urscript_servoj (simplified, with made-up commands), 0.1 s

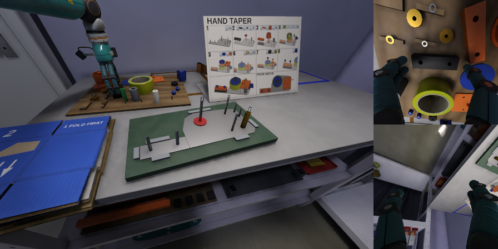R joints 96 86 -66 141 93 -91 8, 344 -250 275, 32 -12 -94, 35 94 0, 126, tips 0 -75 146, 12 74 147, -12 74 147. L joints 54 69 -49 59 -96 81 45, 493 539 47, 1 -1 -100, 69 72 0, 112, tips 0 66 146, 12 -64 146, -12 -64 147. Torso joints 487. Base. Head 28 40. Camera 183 40 254, 68 36 -64, 47 -88 0
right: servoj([1.6781, 1.4993, -1.1553, 2.4625, 1.6191, -1.5861, 0.1370])
right: rq_move(0)
right: set_thumb([0.000, -0.075, 0.146])
right: set_index([0.012, 0.074, 0.147])
right: set_middle([-0.012, 0.074, 0.147])
left: servoj([0.9361, 1.2090, -0.8527, 1.0225, -1.6744, 1.4120, 0.7801])
left: rq_move(28)
left: set_thumb([0.000, 0.066, 0.146])
left: set_index([0.012, -0.064, 0.146])
left: set_middle([-0.012, -0.064, 0.147])
set_torso([0.487])
set_base([0.000, 0.000, 0.0000])
set_head([0.4872, 0.6972])

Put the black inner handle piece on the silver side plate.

left: servoj([0.9220, 1.1905, -0.8584, 1.0016, -1.6796, 1.3870, 0.7696])
left: rq_move(29)
left: set_thumb([0.000, 0.065, 0.145])
left: set_middle([-0.012, -0.064, 0.146])
set_base([0.000, 0.000, 0.0002])
set_head([0.4872, 0.6956])
